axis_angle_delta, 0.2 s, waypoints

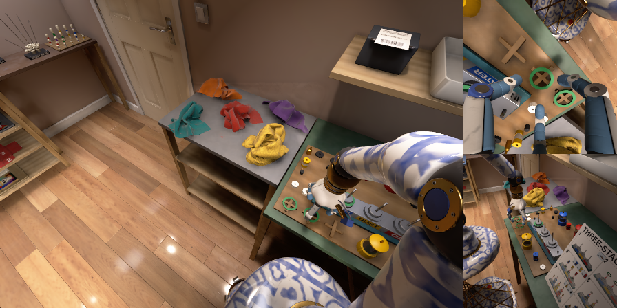R 379 101 64, 0 0 -100, -24 97 0, 66, tips 0 -41 146, 36 21 146, -36 20 147. Base. Camera 4 192 682, 53 34 -78, 54 -84 0

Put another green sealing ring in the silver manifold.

position: -0.2 0.2 -0.4; rotation: 0.79 0.61 0.05 0.3; gripper: 6.7; thumb: 0.0 0.0 0.0; index: 0.0 0.0 0.0; middle: 0.0 0.0 0.0
